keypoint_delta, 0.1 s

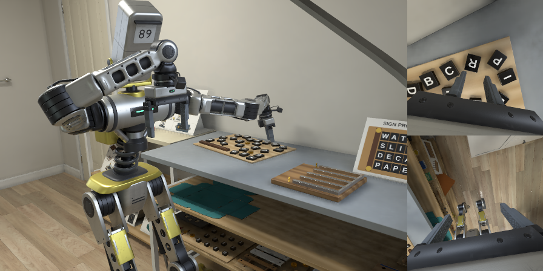R -105 212 945, 0 100 0, -70 0 -71, 110. L 332 468 1760, 21 98 3, 12 0 -99, 40. Base. Camera 519, -1 24 97, 100 4 0

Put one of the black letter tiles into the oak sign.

R500500500 L506499503500500500501500500 B500500500
